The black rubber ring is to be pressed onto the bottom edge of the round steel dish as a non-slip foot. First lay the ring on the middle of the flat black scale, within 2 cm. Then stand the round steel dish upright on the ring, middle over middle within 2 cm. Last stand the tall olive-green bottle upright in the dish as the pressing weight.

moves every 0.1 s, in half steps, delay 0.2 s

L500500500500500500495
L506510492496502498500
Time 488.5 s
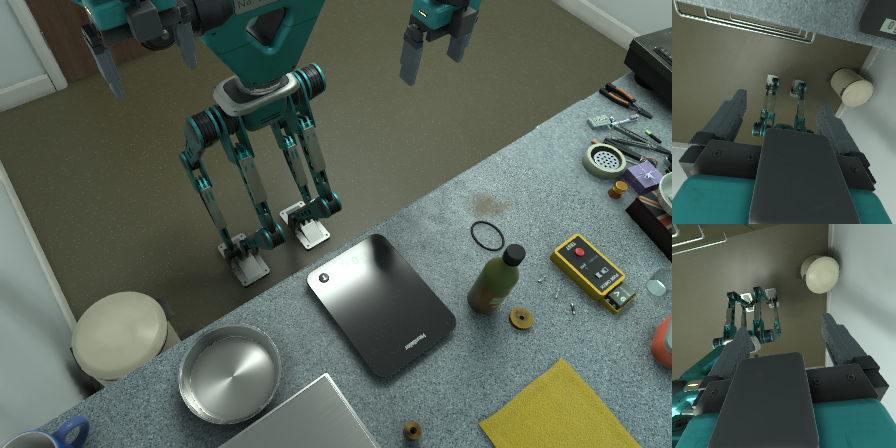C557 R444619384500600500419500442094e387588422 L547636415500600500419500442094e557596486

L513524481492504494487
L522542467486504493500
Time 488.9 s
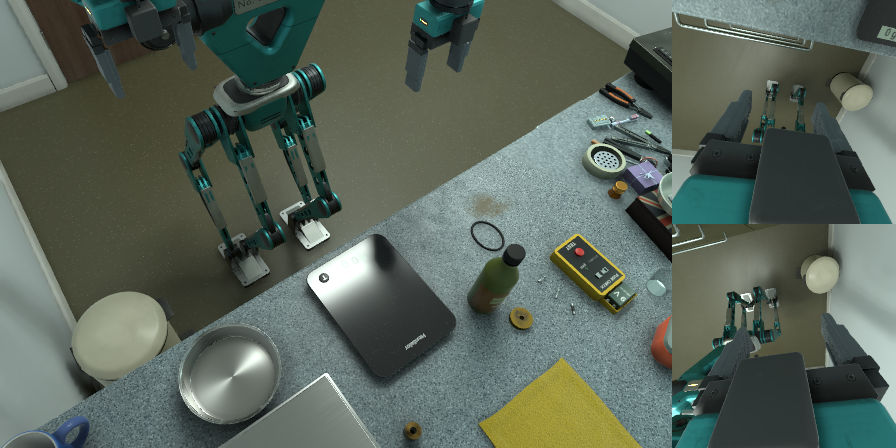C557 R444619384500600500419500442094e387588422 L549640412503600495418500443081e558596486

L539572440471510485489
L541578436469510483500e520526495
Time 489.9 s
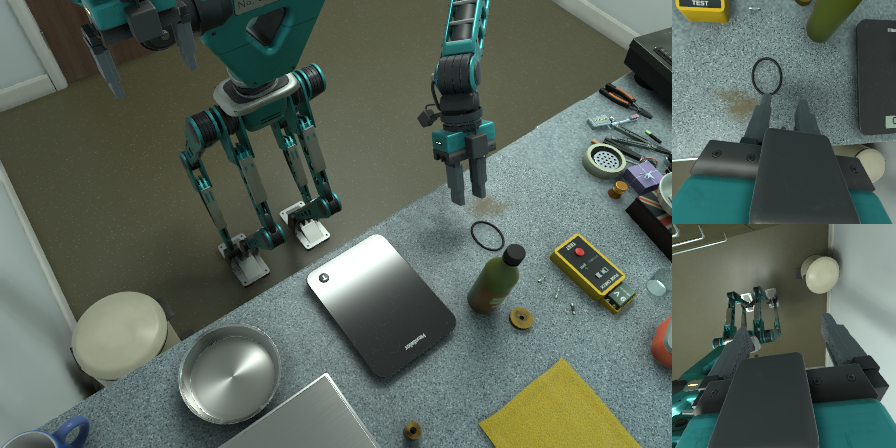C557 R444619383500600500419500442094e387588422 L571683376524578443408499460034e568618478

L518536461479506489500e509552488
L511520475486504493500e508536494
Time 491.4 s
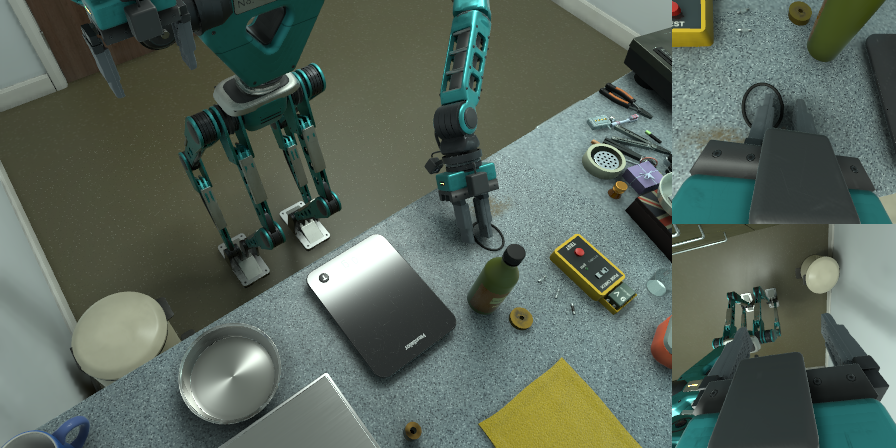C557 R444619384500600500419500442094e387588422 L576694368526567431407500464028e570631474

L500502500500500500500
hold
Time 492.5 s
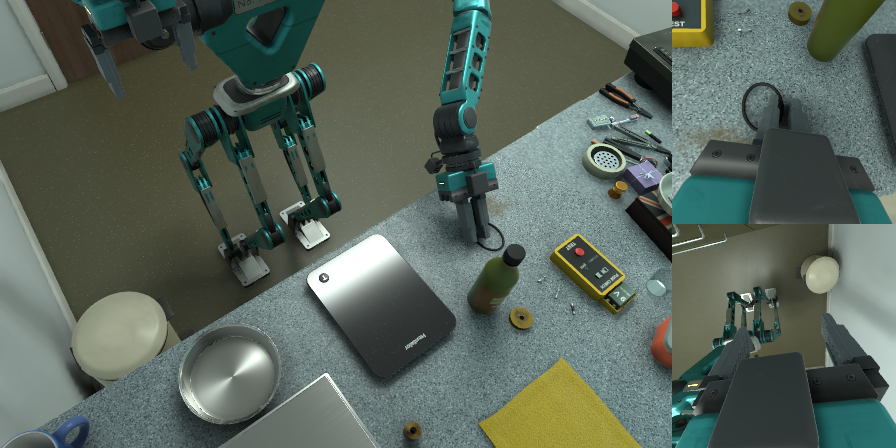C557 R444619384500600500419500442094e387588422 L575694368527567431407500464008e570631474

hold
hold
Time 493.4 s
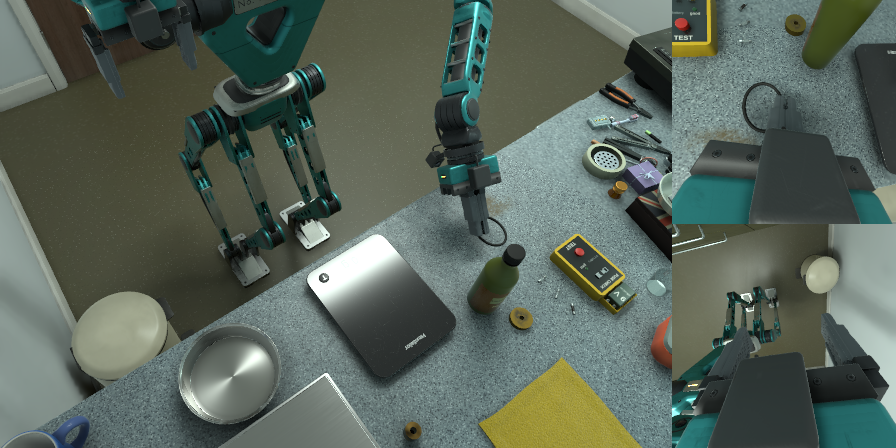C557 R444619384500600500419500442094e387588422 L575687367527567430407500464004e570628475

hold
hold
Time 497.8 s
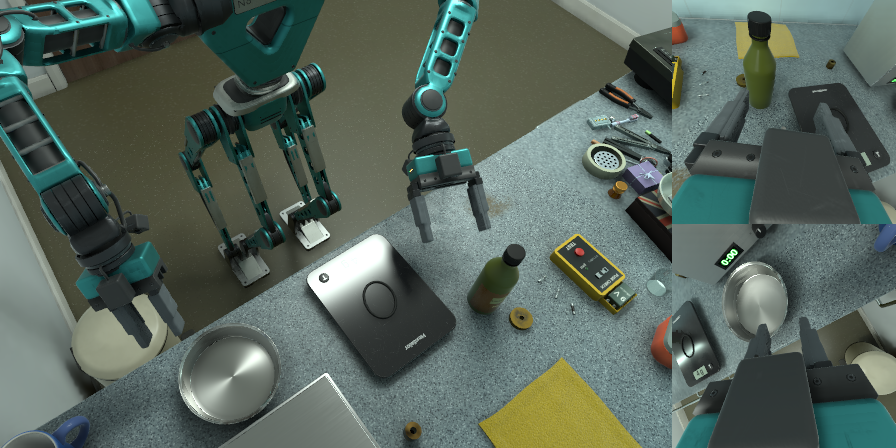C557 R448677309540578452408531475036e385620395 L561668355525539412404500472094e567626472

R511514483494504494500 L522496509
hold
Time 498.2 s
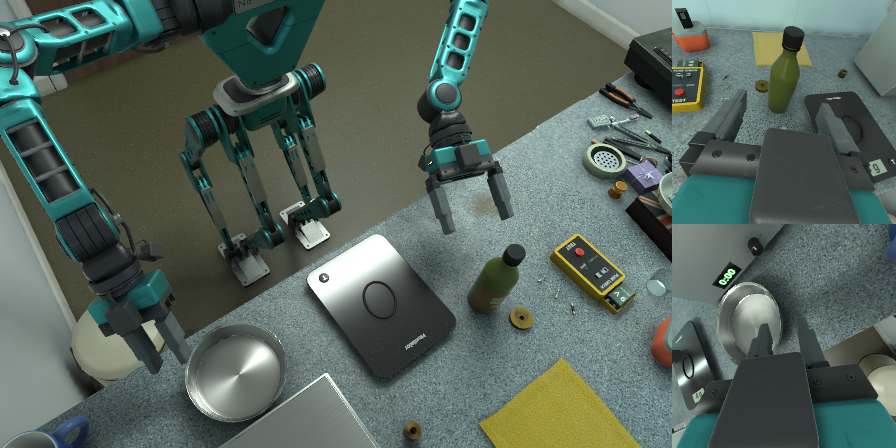C557 R450681304541574447409535478036e388622393 L567667358528537411405500470094e570627475

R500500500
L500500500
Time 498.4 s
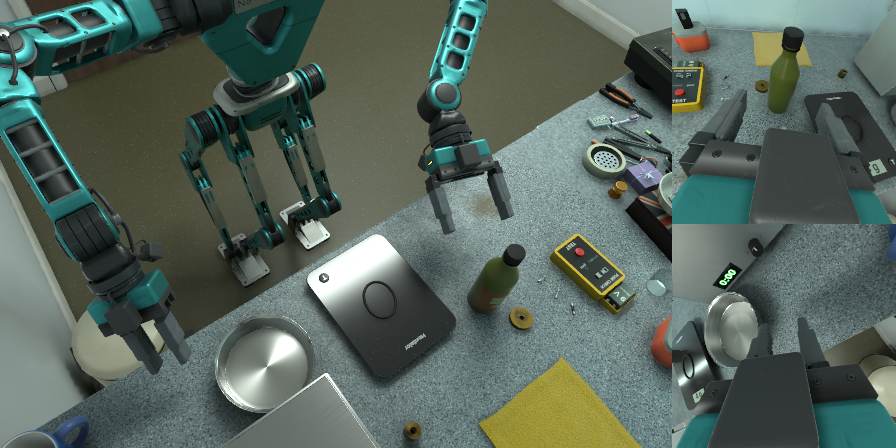C557 R450681304541574447409535477036e388622393 L567667358528537411405500470094e570627475

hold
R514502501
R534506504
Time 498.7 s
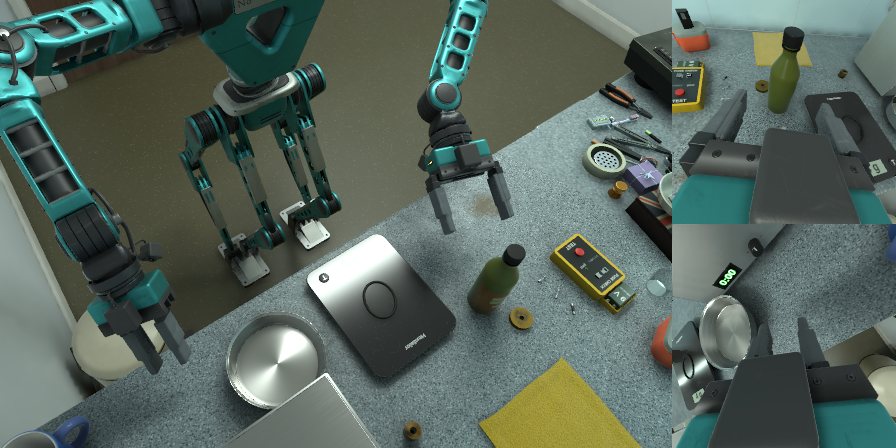C557 R450681304541574447409535477036e388622393 L567667358528537411405500470094e570627475

R554510507
R569512511
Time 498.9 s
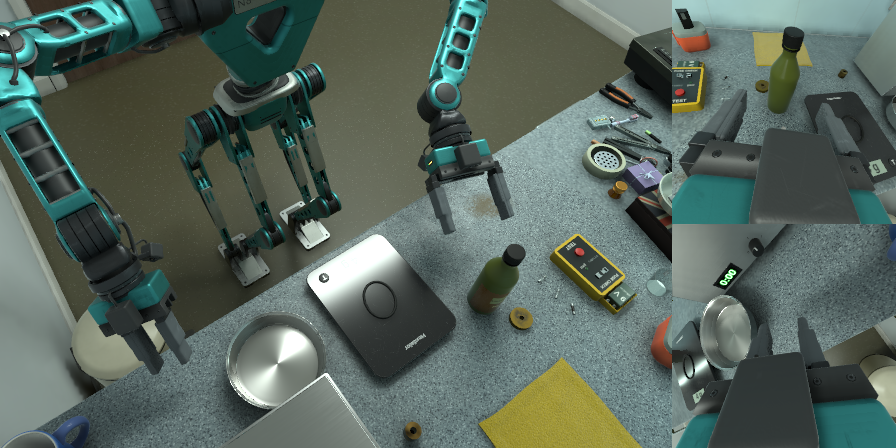C557 R452682304541574447409535477036e390621392 L567667358528537411405500470094e570627475

R570520505500502500500
R564530493500502498482
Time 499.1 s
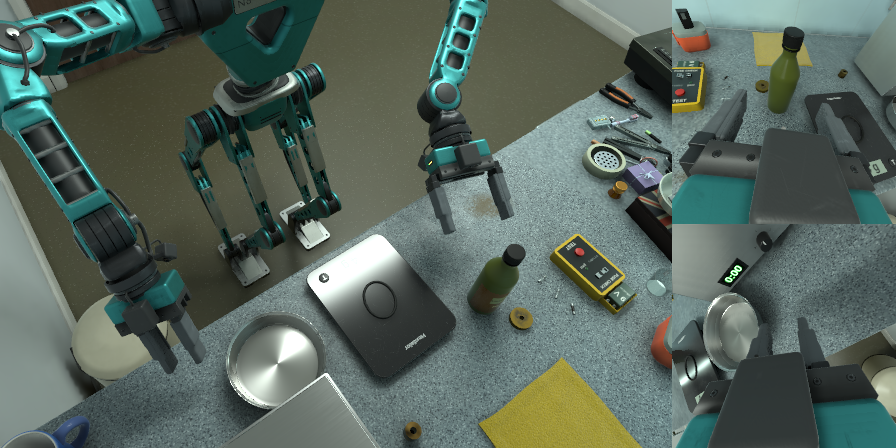C557 R457683305541574447409535477036e393620391 L567667358528537411405500470094e570627475

R545532486
R525528483
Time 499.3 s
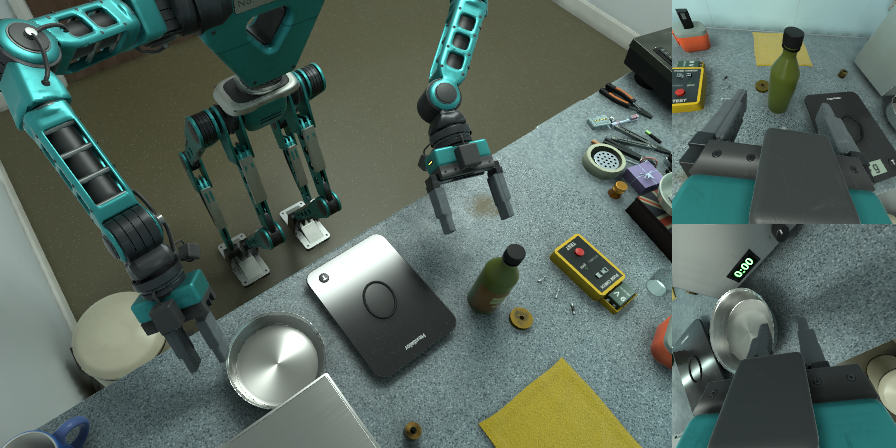C557 R465685306541574447409534478036e400618389 L567667358528537411405500470094e570627475

R511516487
R504506496
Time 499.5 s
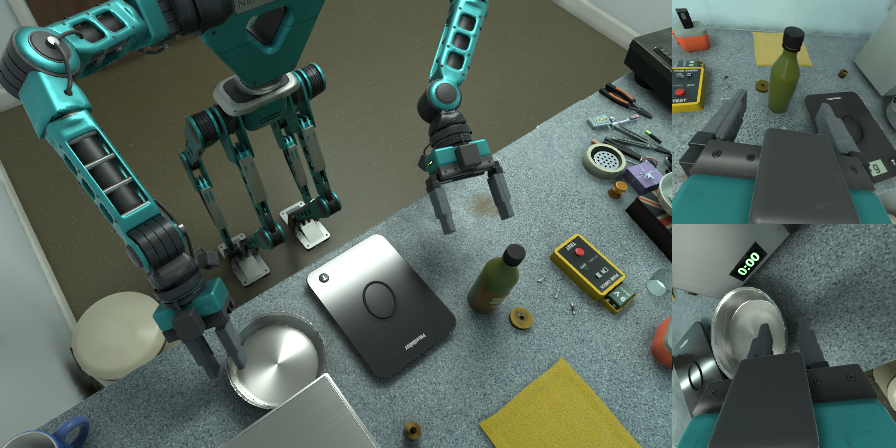C557 R471689304541574447409535478026e407621386 L567667358528537411405500470094e570627475

hold
R500500500500500502482
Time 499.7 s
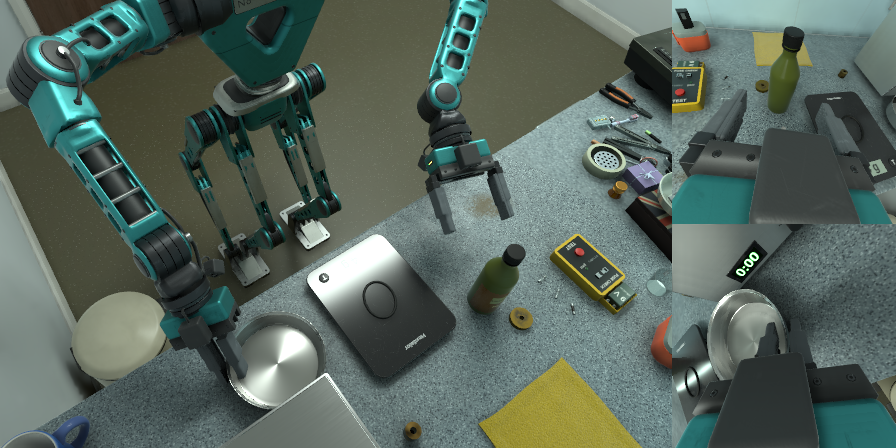C557 R472691303541574447409535478018e407622386 L567667358528537411405500470094e570627475

hold
R498500500500500500500
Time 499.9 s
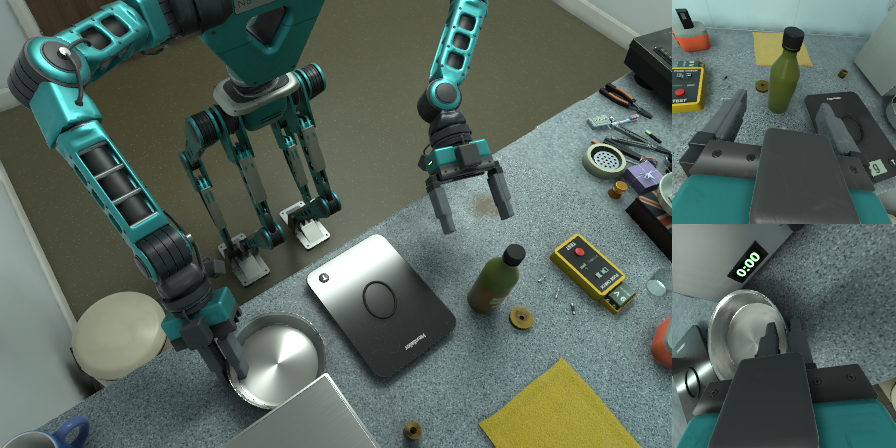C557 R472690303541574446409535478014e408622385 L567667358528537411405500470094e570627475

hold
hold
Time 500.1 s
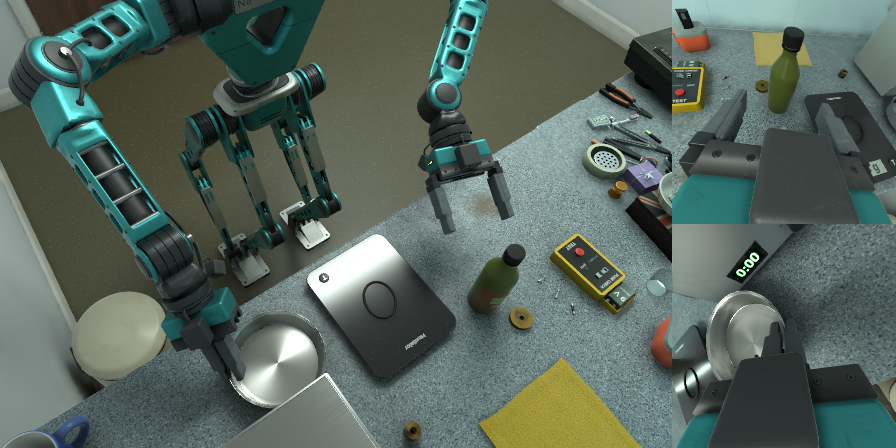C557 R472691302541574447409534478007e408622385 L567667358528537411405500470094e570627475

R500490500
R500480500
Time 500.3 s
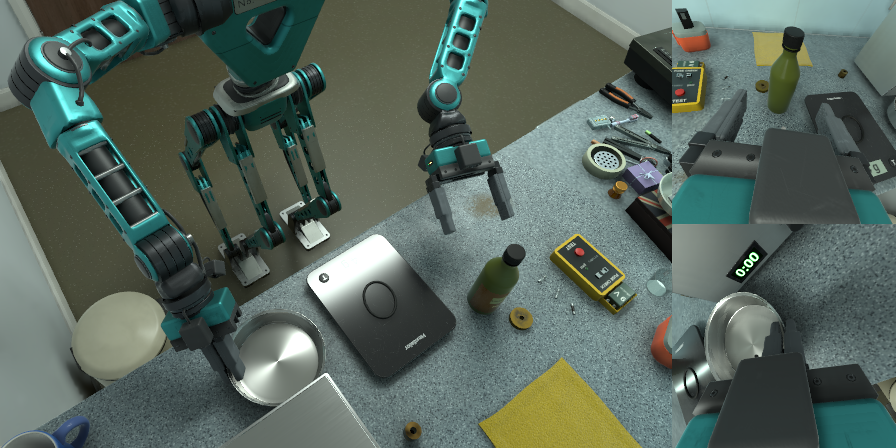C557 R472691302541574446409535478007e408622386 L567667358528537411405500470094e570627475

R502464500
R502452502
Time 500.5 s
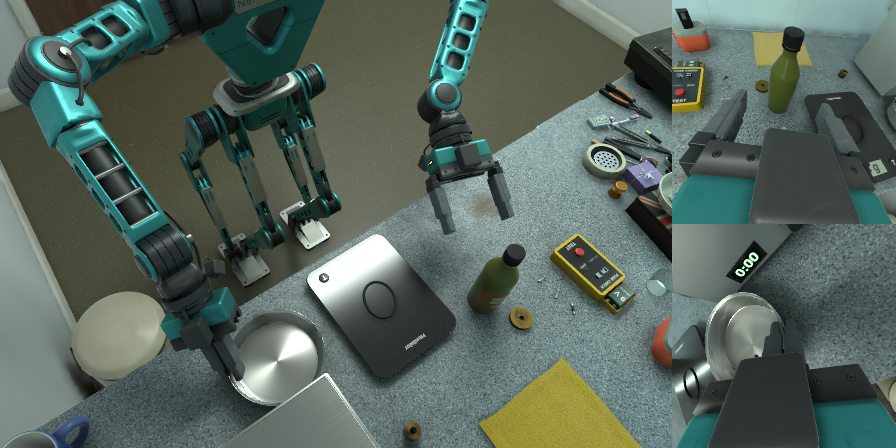C557 R472690302540574447408534478007e407621386 L567667358528537411405500470094e570627475

R500450502
R500456500
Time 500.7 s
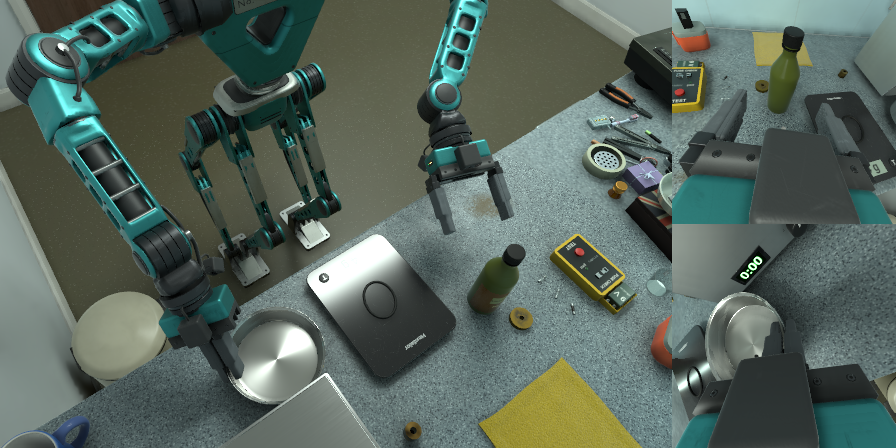C557 R472686302540574446409534478007e407619387 L567667358528537411405500470094e570627475

R500470500
hold
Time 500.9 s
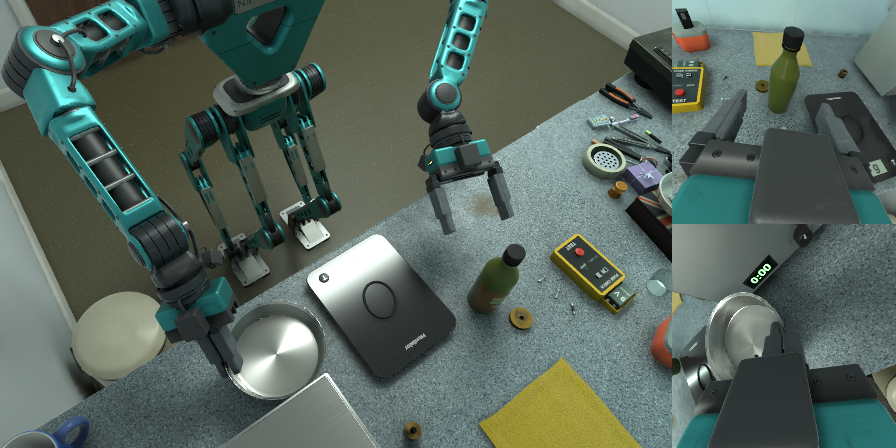C557 R472680303540574446409534478007e406618387 L567667358528537411405500470094e570627475

hold
R511500515500498498500
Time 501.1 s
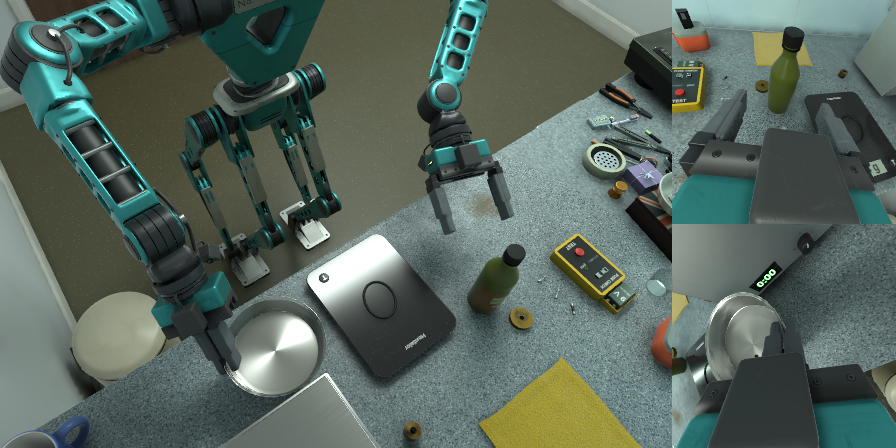C557 R472678303540574446409534478007e406617388 L567667358528537411405500470094e570627475

R522498535
R534496550500496498500
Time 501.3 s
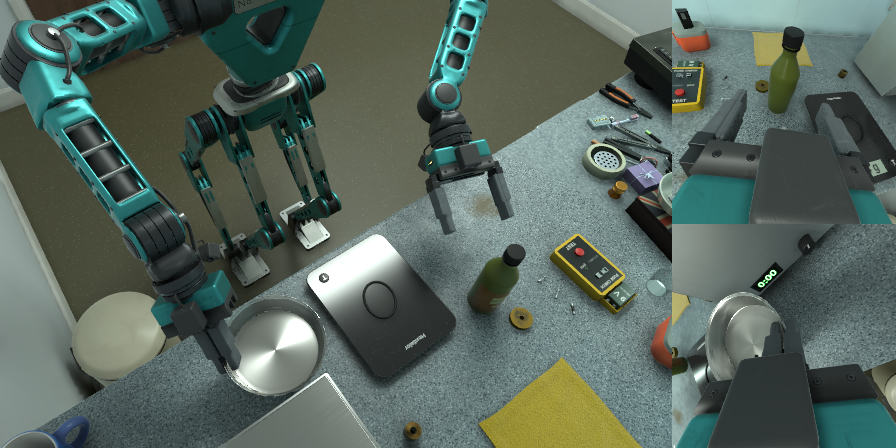C557 R472678303540574446409534478007e406617388 L567667358528537411405500470094e570627475

R549496560502494500500
R565498561504494500500e530474509
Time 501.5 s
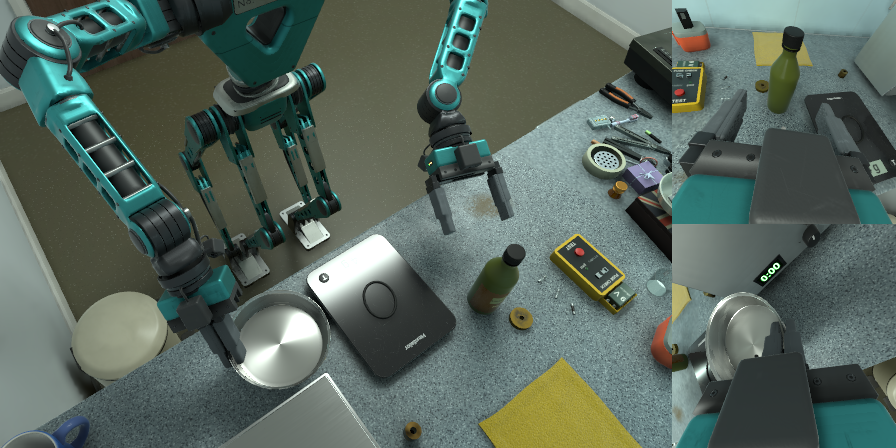C557 R474678306541574447409534477007e406615389 L567667358528537411405500470094e570627475

R581498558504494500500e534492500
R589498550502494500500e538508490
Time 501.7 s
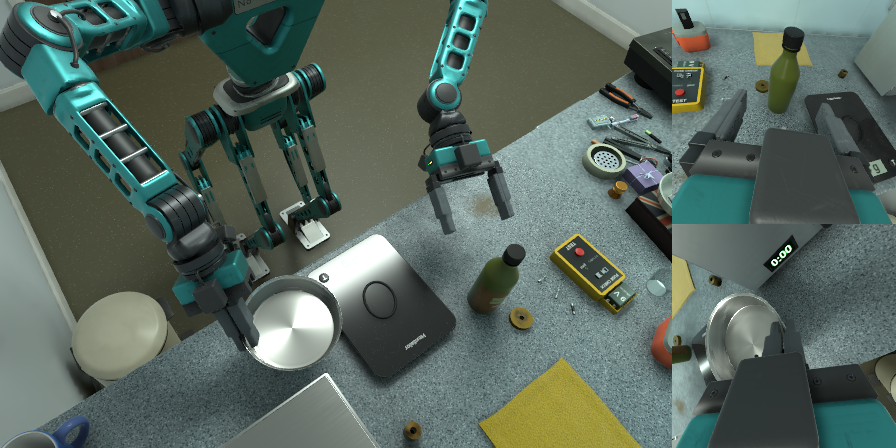C557 R481678314542574448409534475007e410610391 L567667358528537411405500470094e570627475

R592500540502494500500e543520484
R588502532502494500500e547526484
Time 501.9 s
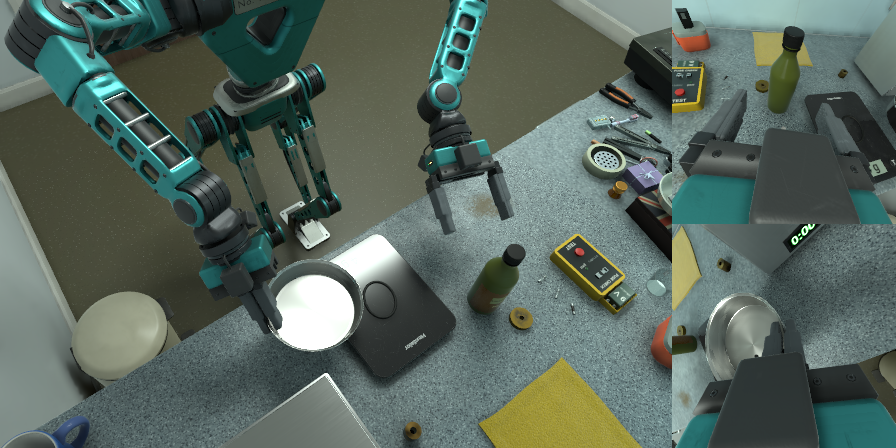C557 R488678319543575450410534474007e412610390 L567667358528537411405500470094e570627475

R577508526e545528486
R559514519500496498500e533532484
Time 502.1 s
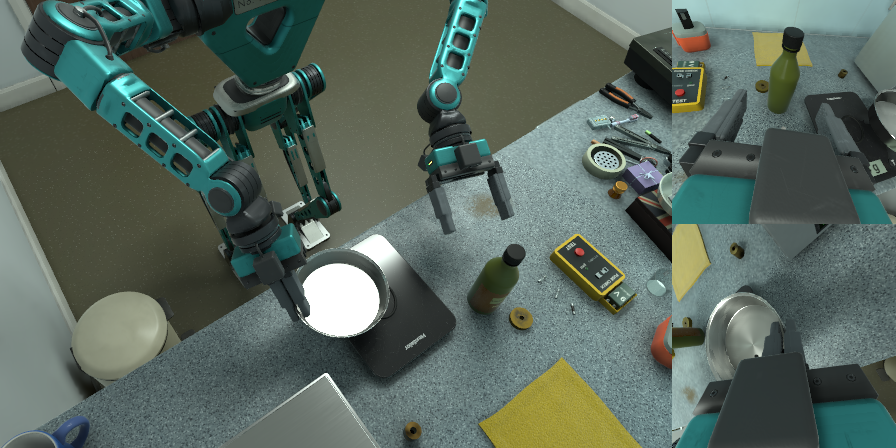C557 R501678324543576452410533472007e420613388 L567667358528537411405500470094e570627475

R539520512500496498500e517536483
R518524507e507530488
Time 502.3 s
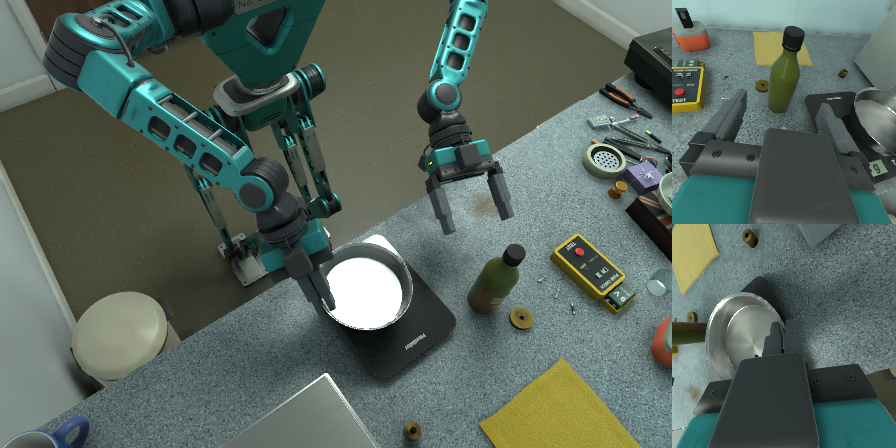C557 R508679326543576452410533471007e423614387 L567667358528537411405500470094e570627475

R504522502e502516494
R502512502e500510496
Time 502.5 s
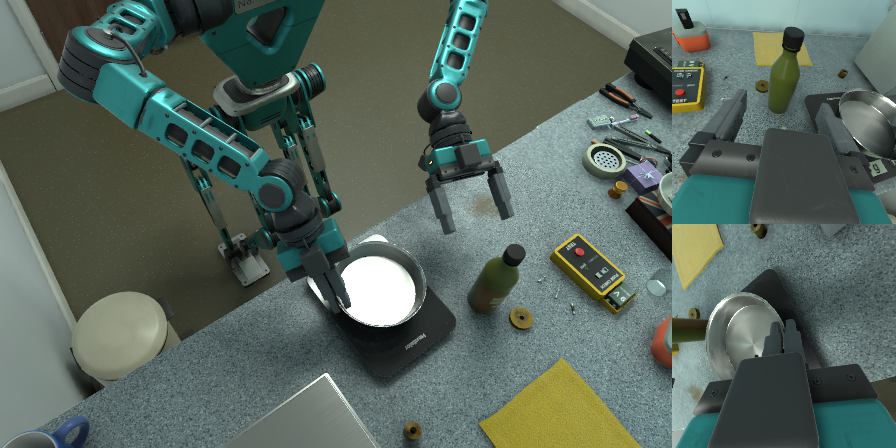C557 R512681328544576453411533470007e425618386 L567667358528537411405500470094e570627475

R500506502
hold
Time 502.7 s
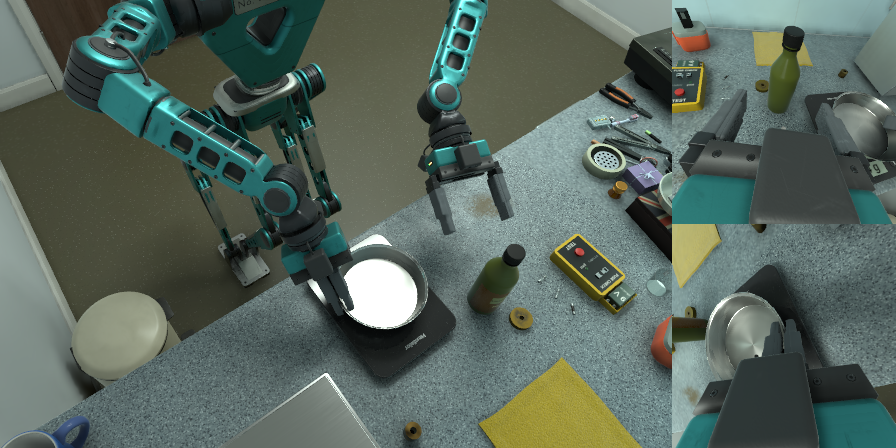C557 R513684328544576453411533470007e426620385 L567667358528537411405500470094e570627475

R498500500
hold
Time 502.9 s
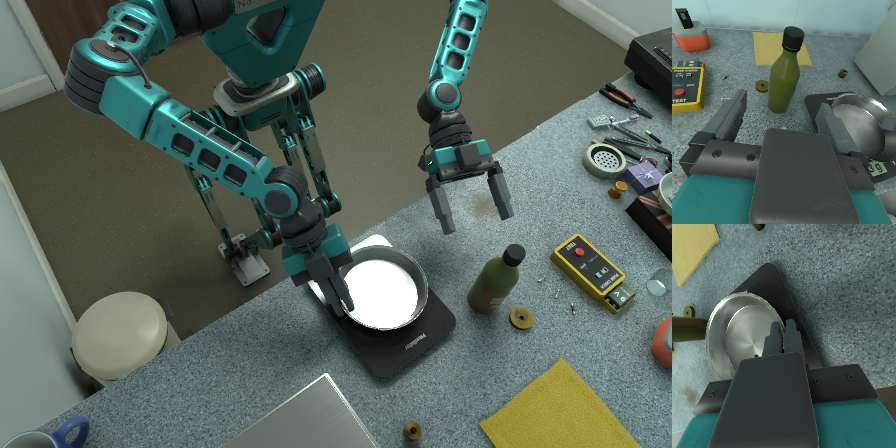C557 R513685328545576452411534469007e426621385 L567667358528537411405500470094e570627475

hold
R500502500500500502517 L505506484498500500500
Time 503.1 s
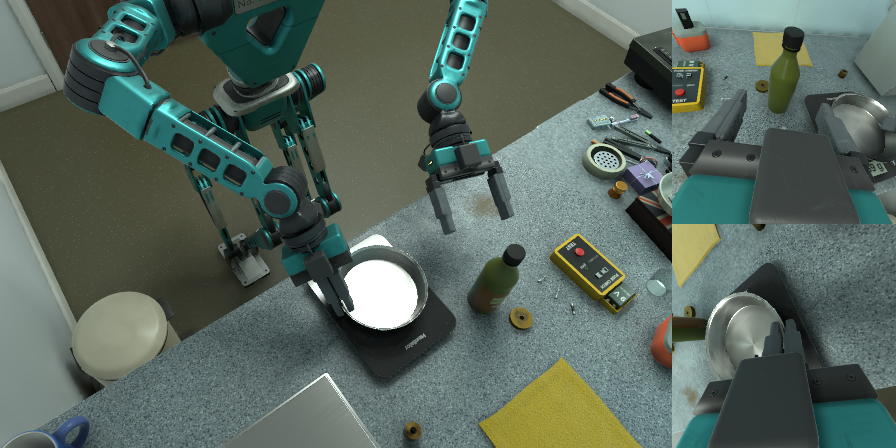C557 R513685328545576453411534469007e426621385 L567667358528537411405500470094e570627475

L512514463
L517524445
